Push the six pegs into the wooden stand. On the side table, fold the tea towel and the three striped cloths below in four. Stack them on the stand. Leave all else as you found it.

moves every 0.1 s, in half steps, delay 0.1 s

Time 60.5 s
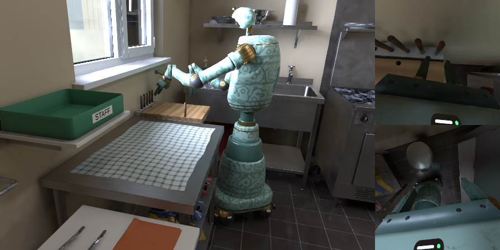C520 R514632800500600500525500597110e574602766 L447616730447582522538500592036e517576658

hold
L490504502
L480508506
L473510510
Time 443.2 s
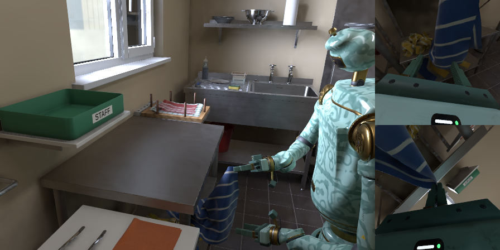C520 R552640503401514491501450413002e652633564 L561694478420526555561533572069e625642390

hold
hold
hold
hold
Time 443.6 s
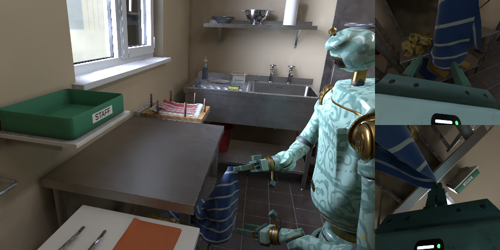C520 R552640503401514491501450413002e652633564 L561694478420526555561533572069e625642390

hold
hold
hold
hold
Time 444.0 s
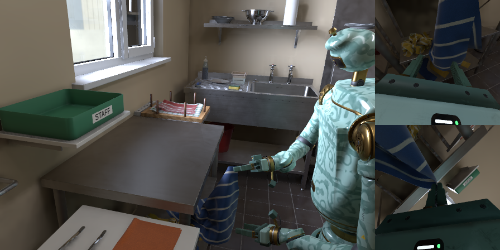C520 R552640503401514491501450413002e652633564 L561694478420526555561533572069e625642390

hold
hold
hold
hold
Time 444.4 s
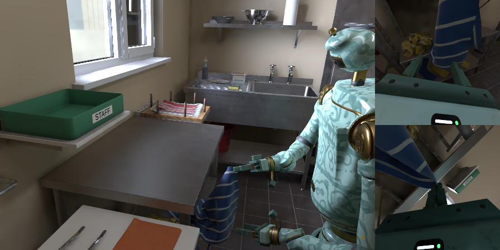C520 R552640503401514491501450413002e652633564 L561694478420526555561533572069e625642390

hold
hold
hold
hold
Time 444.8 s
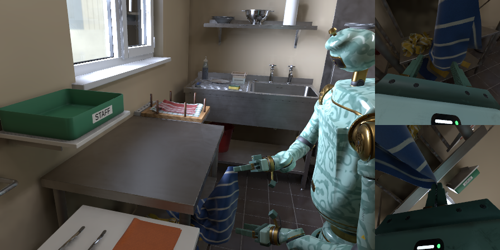C520 R552640503401514491501450413002e652633564 L561694478420526555561533572069e625642390

hold
hold
hold
hold
